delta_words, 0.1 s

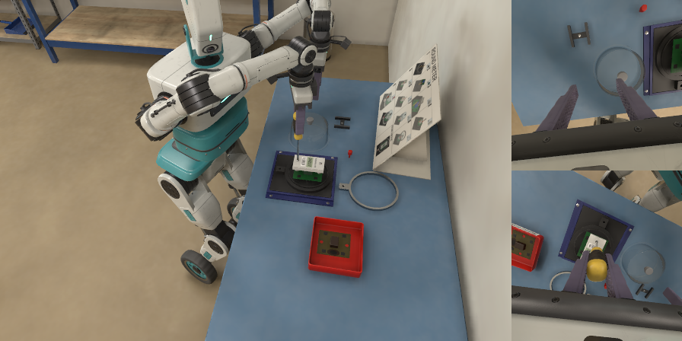R 93 821 908, 0 100 0, -7 0 100, 29. L 176 876 1161, 0 100 0, -21 0 -98, 73. Base. Camera 1057, -4 75 67, 100 5 0

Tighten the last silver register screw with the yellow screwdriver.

R right 1 down 2 away 1 cw 29 close 29 L right 1 B500500500
